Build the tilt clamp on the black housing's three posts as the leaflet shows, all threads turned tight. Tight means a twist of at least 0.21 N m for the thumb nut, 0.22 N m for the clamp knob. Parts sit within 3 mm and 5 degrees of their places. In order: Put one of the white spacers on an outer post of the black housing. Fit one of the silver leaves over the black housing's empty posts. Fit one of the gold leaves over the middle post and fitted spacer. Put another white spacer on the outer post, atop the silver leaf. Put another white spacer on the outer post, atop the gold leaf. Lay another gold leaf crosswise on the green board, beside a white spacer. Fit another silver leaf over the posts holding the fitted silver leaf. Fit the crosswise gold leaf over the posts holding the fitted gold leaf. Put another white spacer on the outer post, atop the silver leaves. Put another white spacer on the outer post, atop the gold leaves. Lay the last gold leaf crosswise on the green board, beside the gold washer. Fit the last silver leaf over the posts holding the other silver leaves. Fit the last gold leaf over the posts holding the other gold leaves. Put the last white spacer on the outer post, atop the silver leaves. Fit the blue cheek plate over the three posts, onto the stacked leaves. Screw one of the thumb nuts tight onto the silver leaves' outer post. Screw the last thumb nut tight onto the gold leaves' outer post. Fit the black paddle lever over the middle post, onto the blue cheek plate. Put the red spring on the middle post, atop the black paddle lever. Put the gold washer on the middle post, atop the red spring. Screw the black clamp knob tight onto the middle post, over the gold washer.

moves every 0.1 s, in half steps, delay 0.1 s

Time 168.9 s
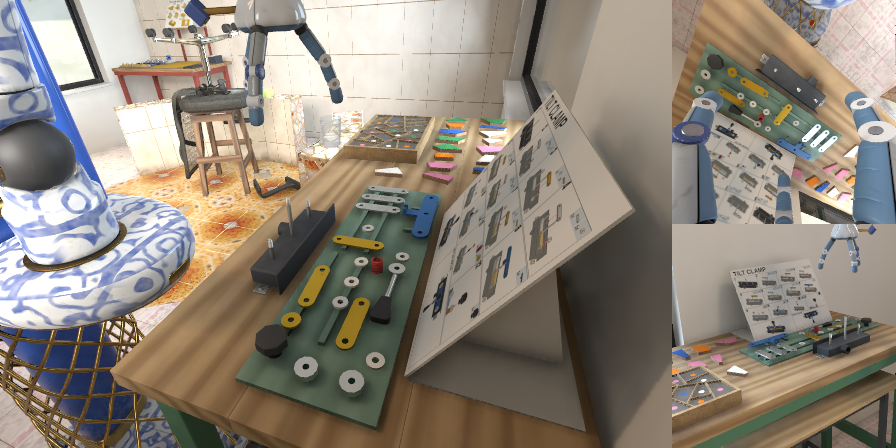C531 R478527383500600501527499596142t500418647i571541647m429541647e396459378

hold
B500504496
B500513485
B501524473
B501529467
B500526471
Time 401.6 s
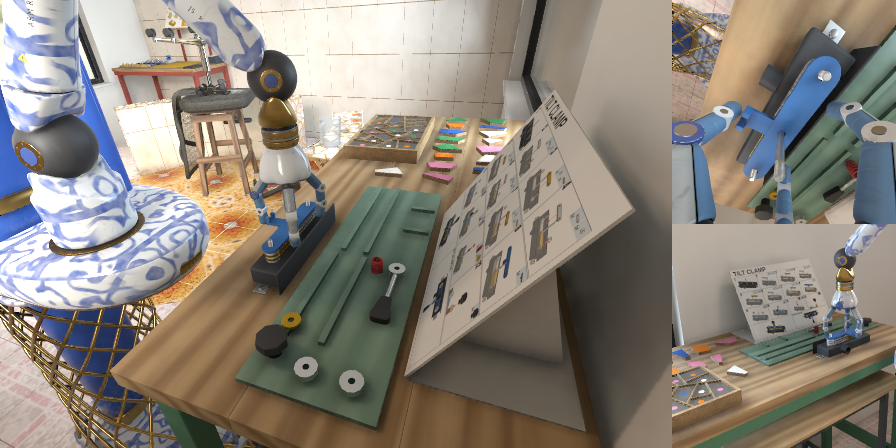C531 R474582391500600499593499464102t500442647i552530647m448530646e415464387

R506466455500494500500t500496500i489494500m511494500
R513478419500488500500i489494500m511494500
R517496389500484500500i490494500m510494500
R517510378500484500500i490494500m510494500
R517514374500484500500i490494500m510494500
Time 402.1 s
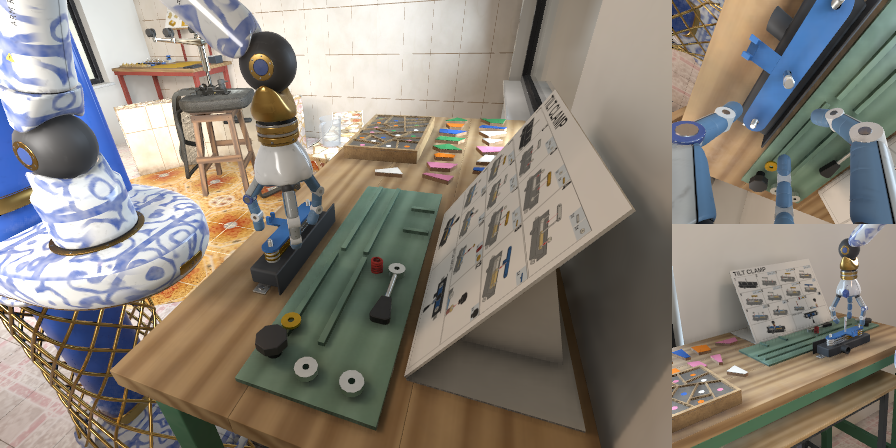C531 R477577372500600500596500472079t500440647i536521647m465521646e412463383

R515514371500482500500i490494500m510494500
R516514370498482499500t500508500i497498499m503498499
R516514370498482499500t500519498i488493495m512493495
R515514371498482499500t500507500i497498500m503498500
R513516383498484499500t500506500
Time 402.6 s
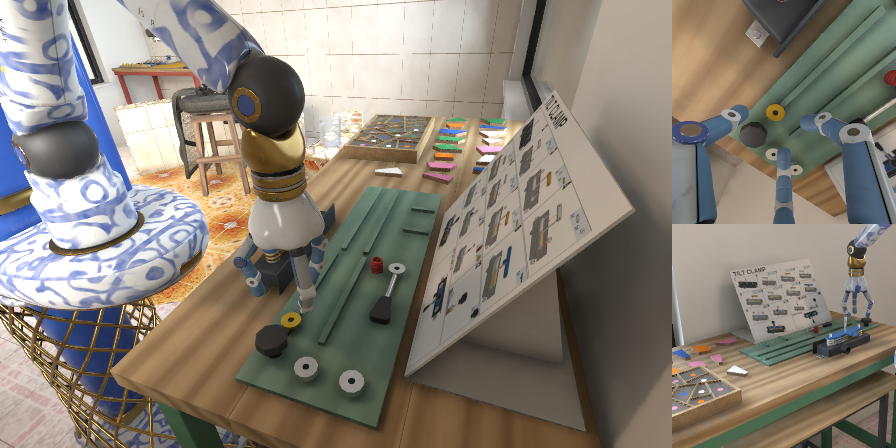C531 R481581337500600501599500489052t500451646i523513644m477513644e419470367

R511522406498488499500t500506501
R508524437498492499500t500512500
R505518474t500512500
R501510496t500513499
Rt500508499i497499499m502499499
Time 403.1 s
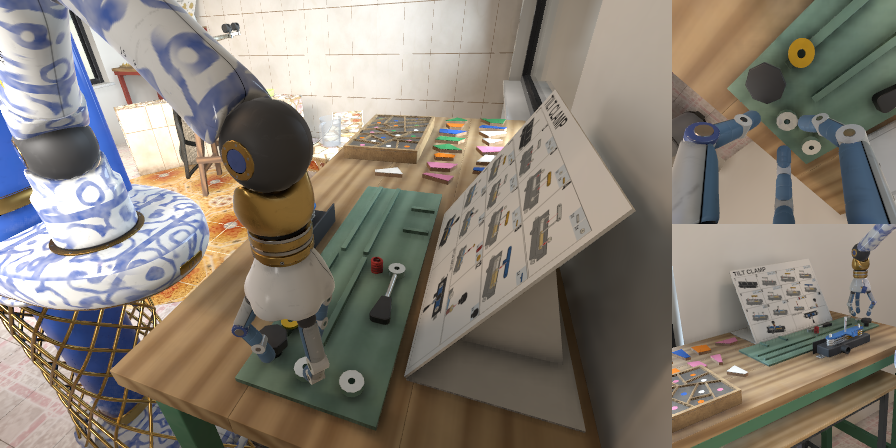C531 R483586320500600500600500497045t500463647i524513646m476513646e424479355

R500502500t500511497i484491494m515491494
Rt500501500i500500501m500500501
Rt500500501i501500501m500500501
Rt500500502i508505503m492505503
hold
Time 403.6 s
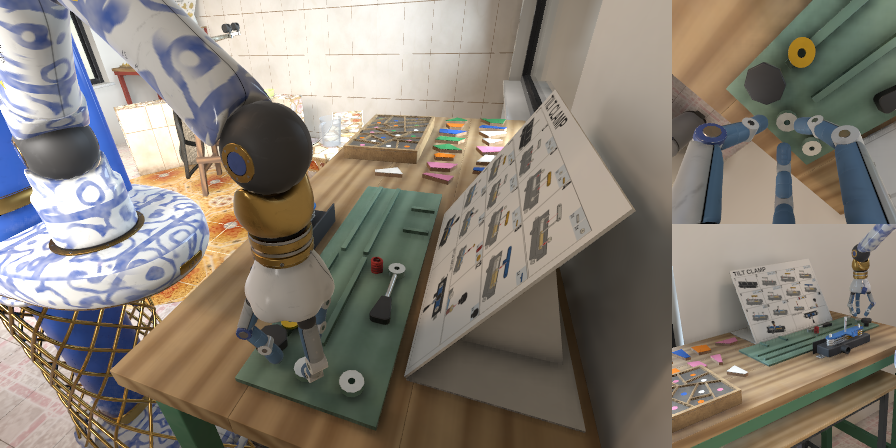C531 R483586320500600500600500497034t500470646i520511646m480511646e424479355

hold
Rt500501500
R502508501
R505522504
R505530504
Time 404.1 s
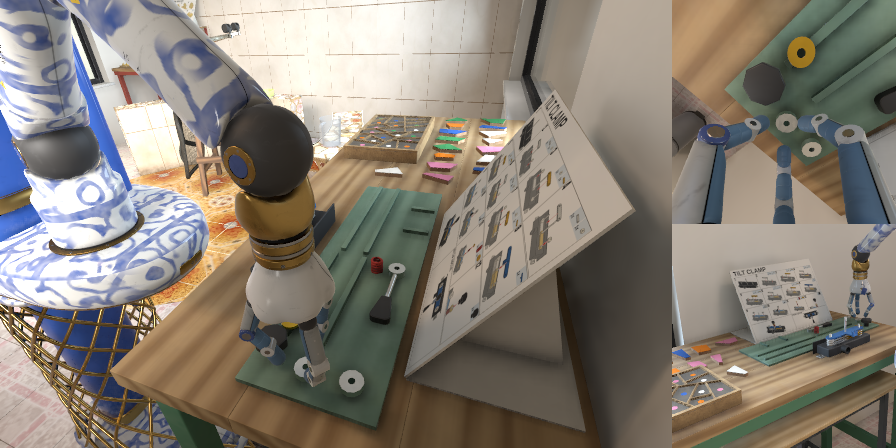C531 R484588320501600500600499497038t500473647i523514647m476514647e425479355

R503530503
R499522502
hold
hold
hold
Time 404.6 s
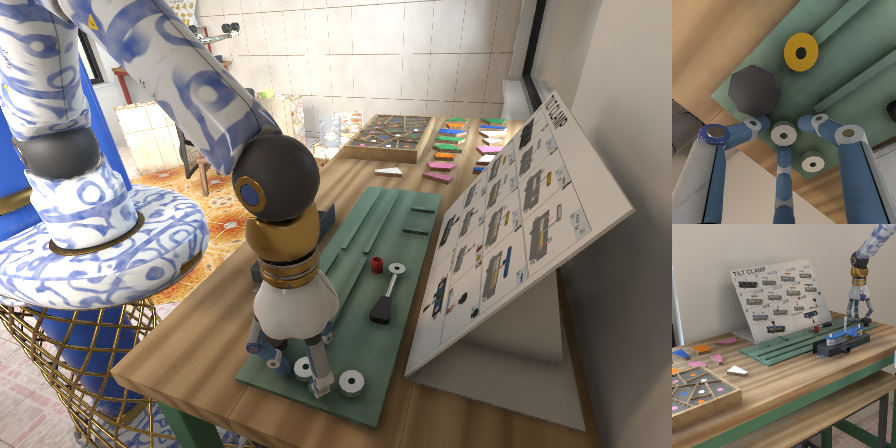C531 R484593320500600500600500497038t500473647i523514647m476514647e427482354

Rt500506500i496497500m504498500
hold
R500500500t500506500i495497500m504497500
Rt500506500i495497500m504497500
Rt500506500i495497500m504497500
Rt500501500i499499500m501500500
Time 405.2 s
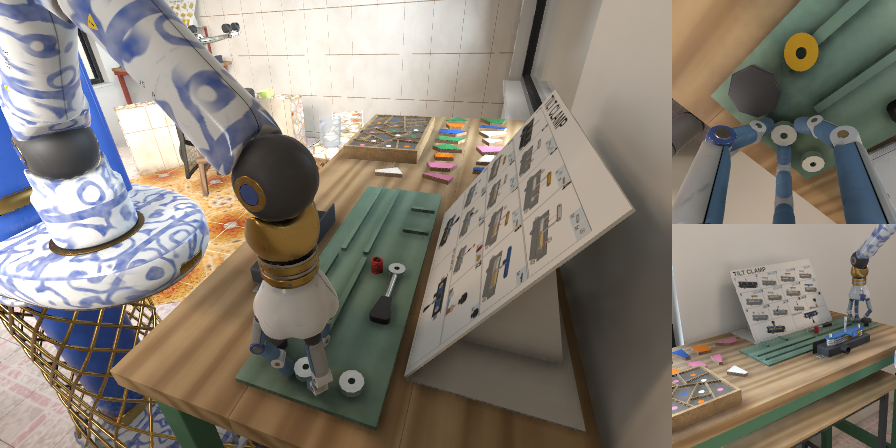C531 R484593320500600500600500497027t500479647i519511647m480511647e427482354

Rt500504498i494496497m506497497
Rt500508495i489493493m511494494
Rt500512494i485491492m514491492
Ri486492493
Ri487492493m513492494
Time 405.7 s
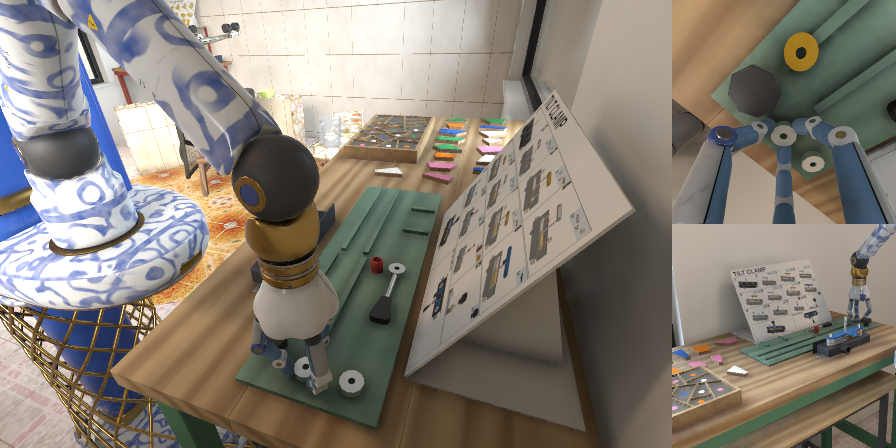C531 R484593320500600500600500497023t500481646i517510646m482510646e427482354

Rm512493494
hold
hold
R502484501
R501468509499496502500
R499462542499480502500
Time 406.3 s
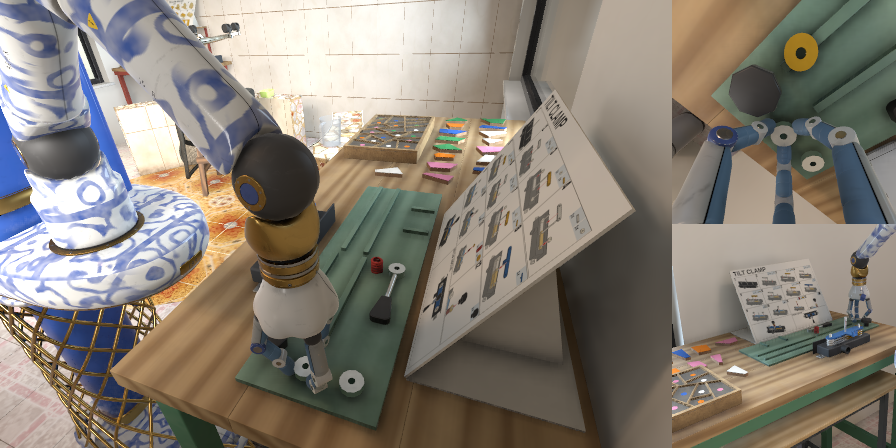C531 R484592320500600500600500497023t500481646i516510646m482510646e427481354

R499466578500462500500
R502472605500448500500
R500476621502440501500
R501476626502438501500
R501476626501438503500
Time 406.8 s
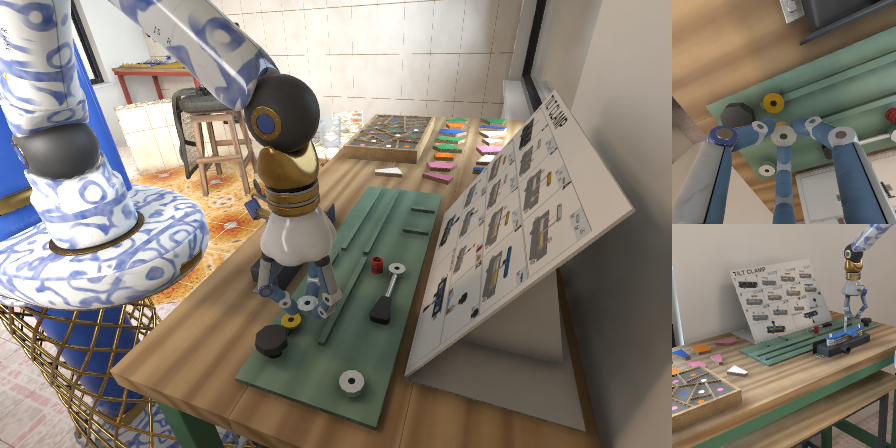C531 R484584343500600499594500533023t500481646i516510646m482510646e422473364

R502476629501436503500
R502476629502436501500
R501476626502438501500i488491493m512492494
R501476624502440501500
R502476627502438501500
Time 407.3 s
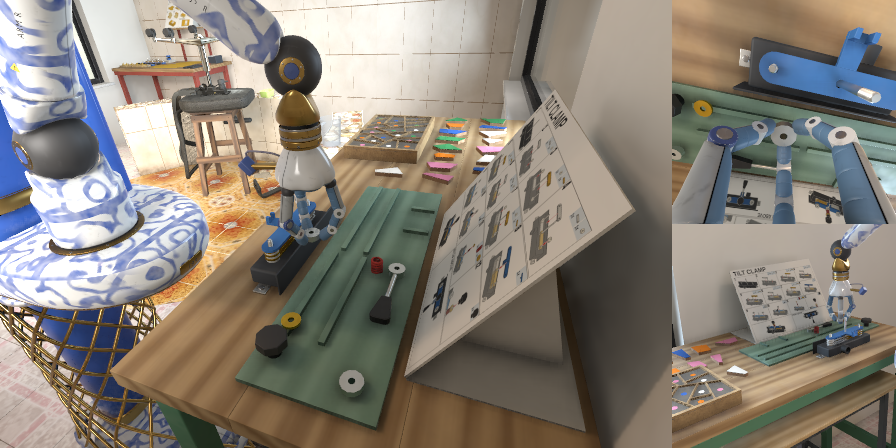C531 R484577377500600499560501580023t500481646i516510646m482510646e418467376

R501478624502438501500
R500488604502448501500
R499500578502462501500
R499510542502480501500
R501512513
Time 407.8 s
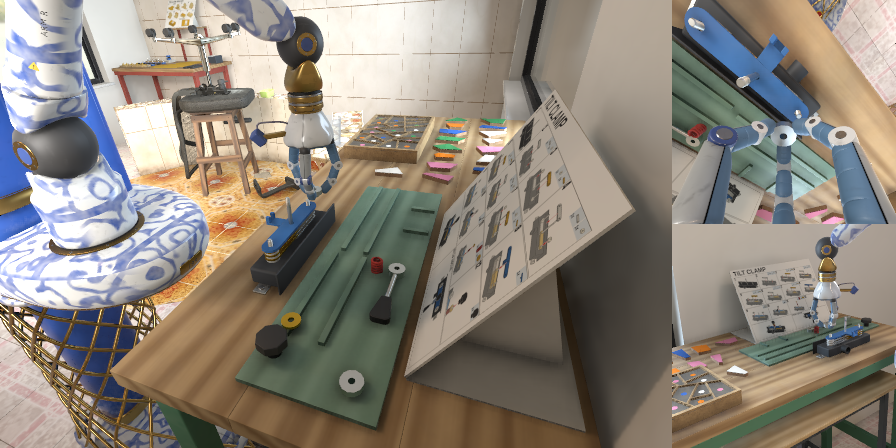C531 R484574408500600500511500599023t500481646i516510646m482510646e421467383

hold
R501502498
hold
hold
hold
R497500501
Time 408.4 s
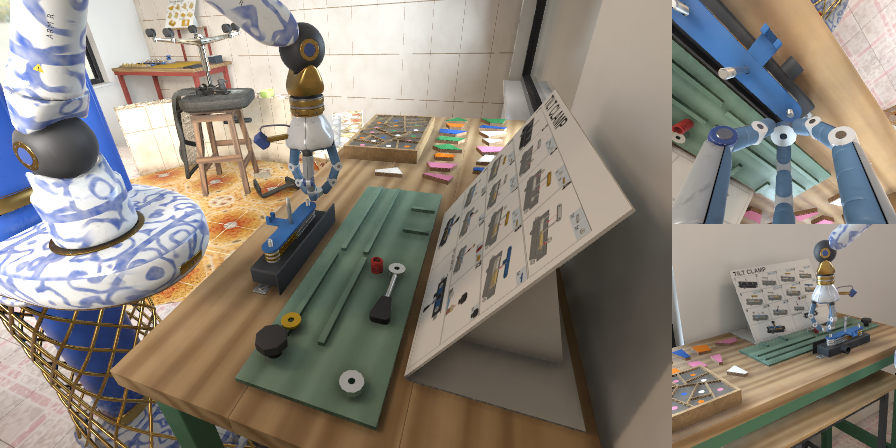C531 R484575408500600500510500599023t500481646i516510646m482510646e421467383

R493500502
R489500500
R487500500
R487500501i489491494
R489500502
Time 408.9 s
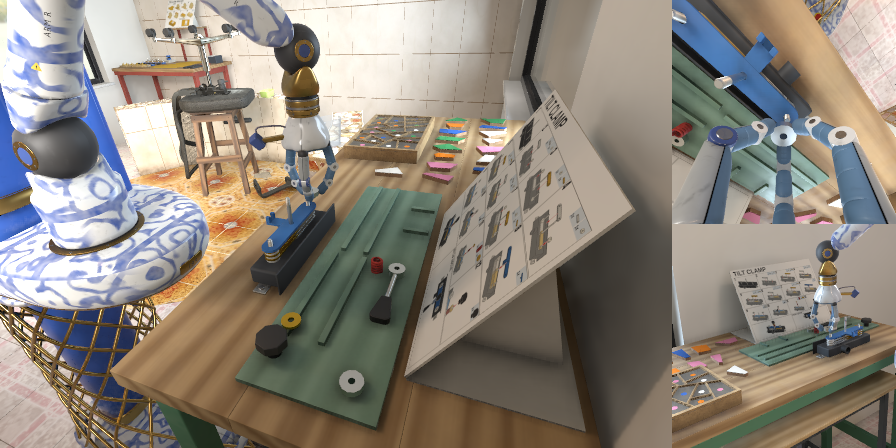C531 R482575409500600500510500599023t500481646i517510646m482510646e419466383

R491502501
R492506499500498500500
R496506500
R500506500
R500508500m511491494
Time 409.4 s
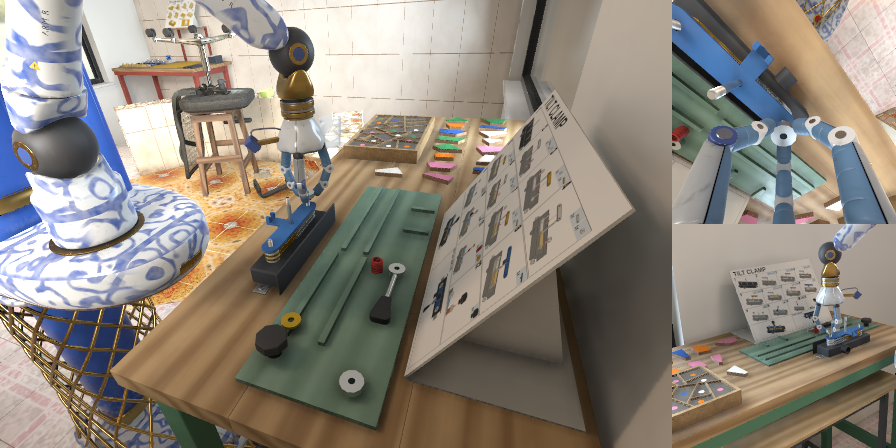C531 R480577409500600500510500600023t500481646i517509646m482510646e419466384

R500508500
R500500500
R500496500
hold
hold
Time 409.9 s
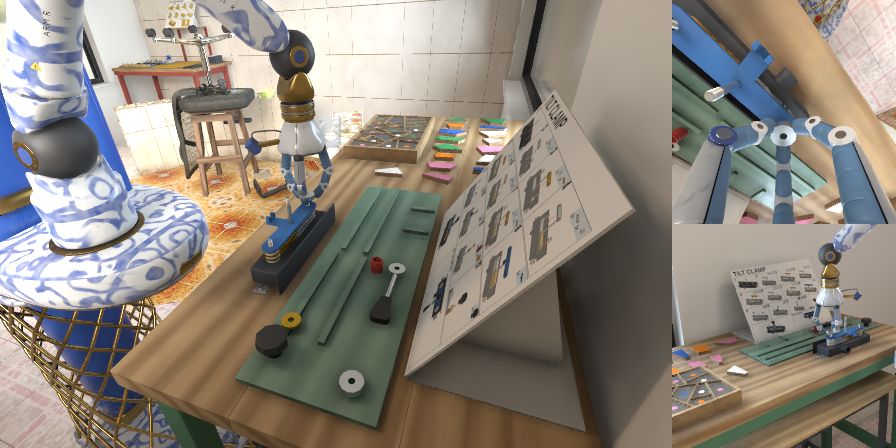C531 R480577409500600500510500600023t500481646i517509646m482510646e419466384

hold
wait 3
R500502500500502500500
R500504500
R500506500
R500506500
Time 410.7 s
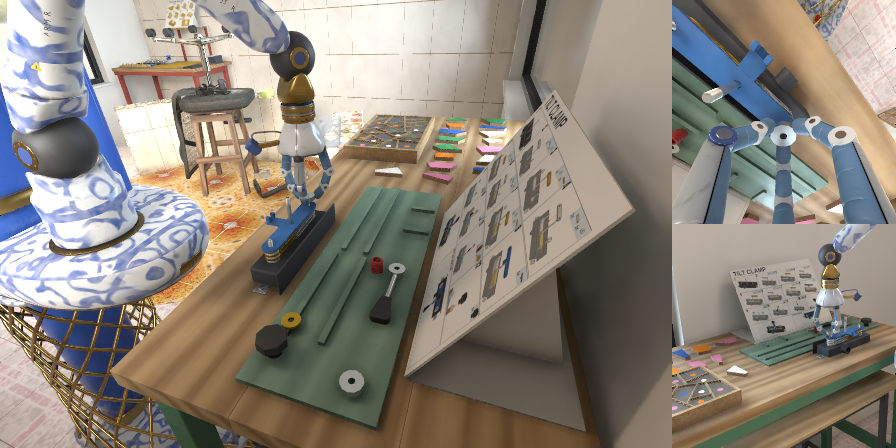C531 R480578409500600500511500599023t500481646i517509646m482510646e420467384

R500506500
R500506500
R500506500
R500500500
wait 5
R502500501500522500500
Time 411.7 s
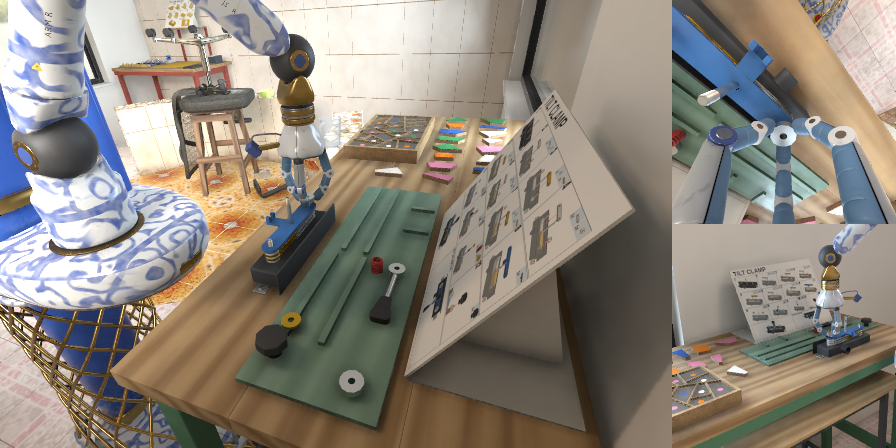C531 R480579409500600500510500599023t500480646i517509646m482510646e420467384

R502500501499548497500
R500500500499578497500
R500500500501596498500m510492495
R500500500502606501500
R500500500500608500500
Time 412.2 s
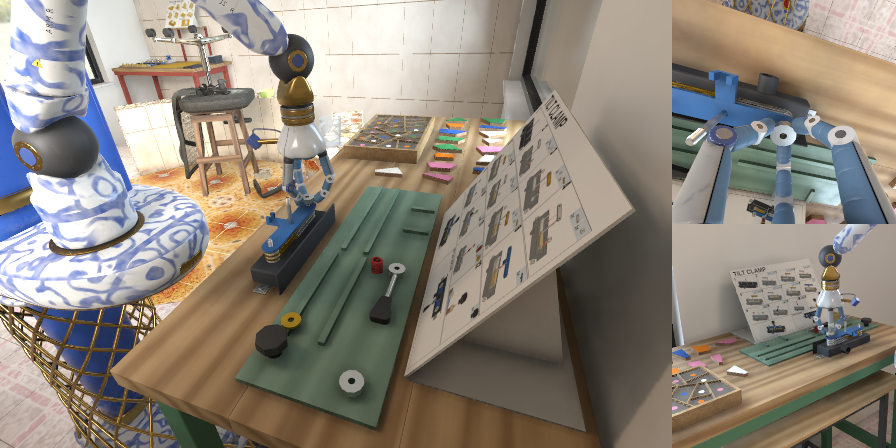C531 R480579409500600500567500574023t500480646i517509646m482510646e419466387

R500500500500608500500
R500500500501608498500
R500500500501610498500
R500500500500608500500
R498500499500608500500
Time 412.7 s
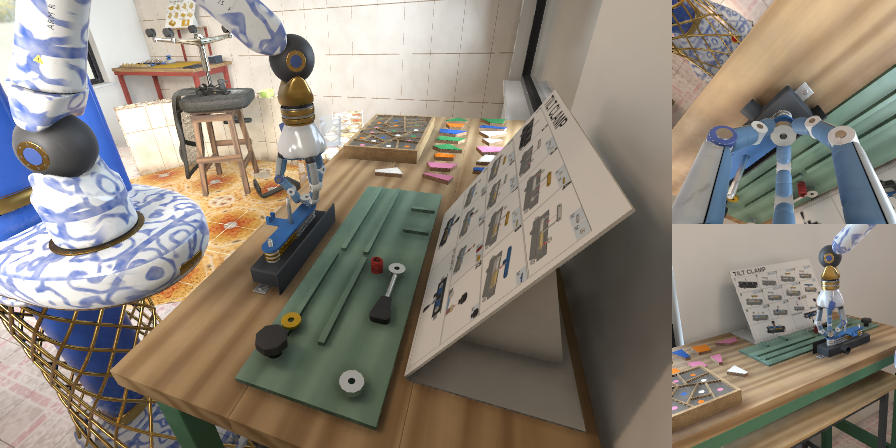C531 R480579409500600500596500471023t500480646i517509646m482510646e418465393

R498500499498608499500
R498500499498608499500
R498500499501608498500
R498500499501608498500t500512494m510490495
R498500499500608500500
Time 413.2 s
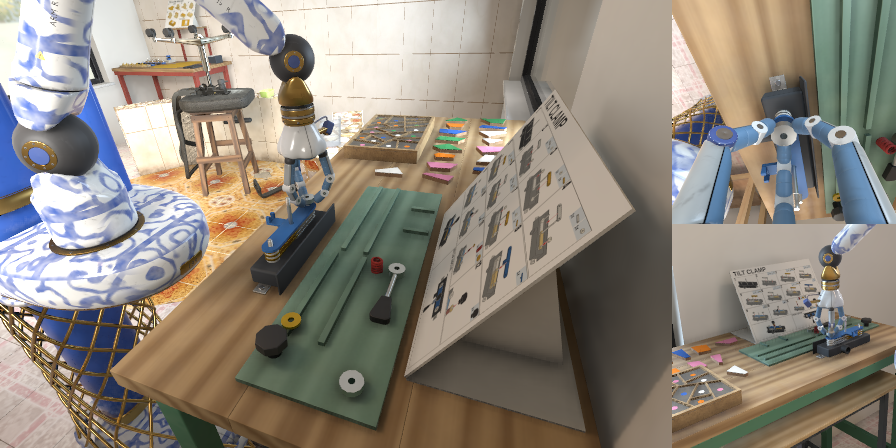C531 R480579409500600500526500403023t500481646i518509646m482510646e417465398

R499500502500606500500
R499500502500608500500
R497500501498610499500
R497500501498604499500t500509496i491494495m507493496
R499500502500586500500t500503499i497498499m502498499
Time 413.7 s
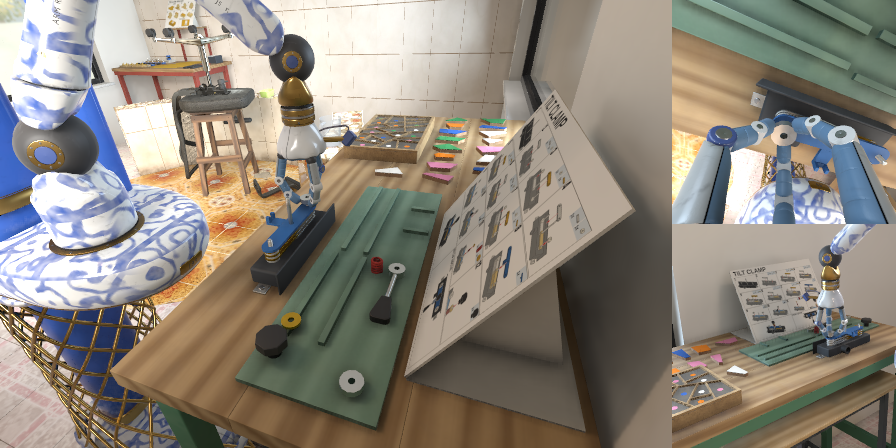C531 R480579409500600500433500426023t500480646i518509646m483510646e417465402

R500500500500558500500t500499500i500501500m499500500
R500500500500510500500t500499500i501501500m498501500
R500500500500462500500t500498500i501501500
R500496500500424500500t500498500i501501500m497501500
R500492500500398500500t500495500i504502500m496502500
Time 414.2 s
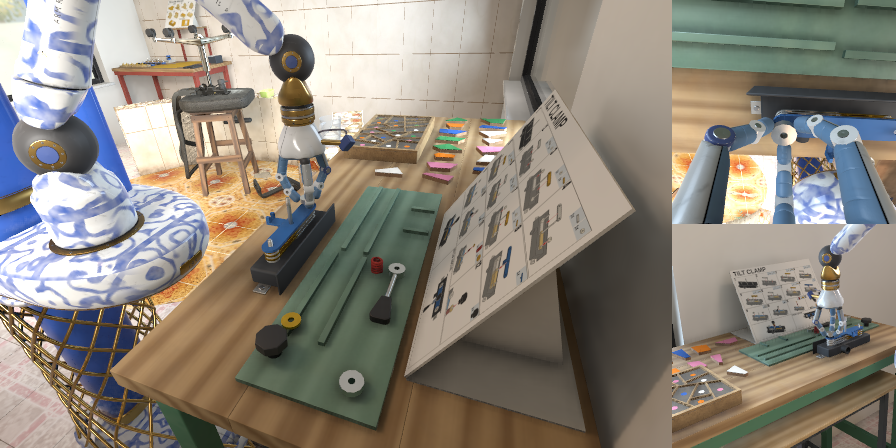C531 R480579409500600500430500428028t500478646i520511647m481511646e417465403

R500492500500390500500i504503499
R500492500500388500500i503503500
R500494500500388500500
R500494500499386502500
R500498500499386502500
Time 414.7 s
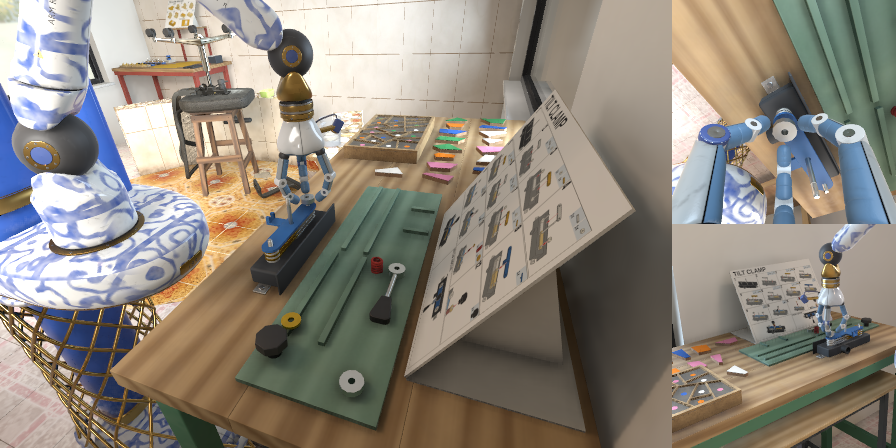C531 R480577409500600499535499407037t500473646i524514647m477513646e416464398

R501500498501386503500
R501500498501388503500
R500500500500388500500
R500500500500388500500
R500498500500386500500
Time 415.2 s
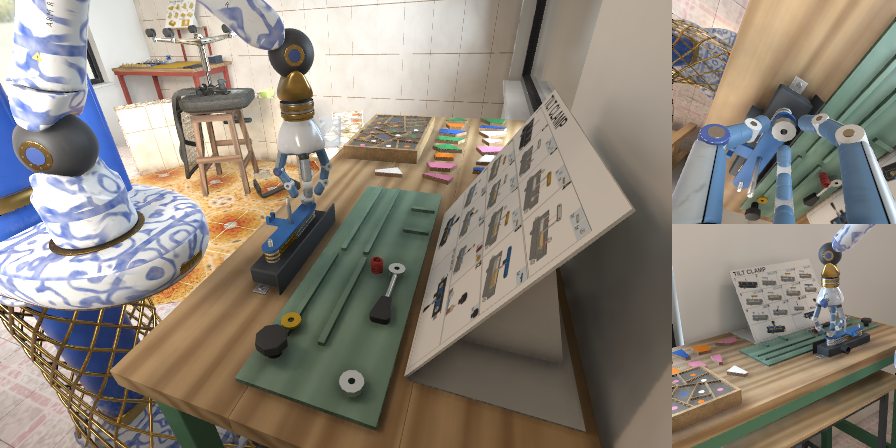C531 R480577409500600500599499486037t500473646i524514647m477513646e417465393

R500500500499386502500
R500500500499390502500
R500500500501388503500
R500498500502388501500
R500498500500388500500
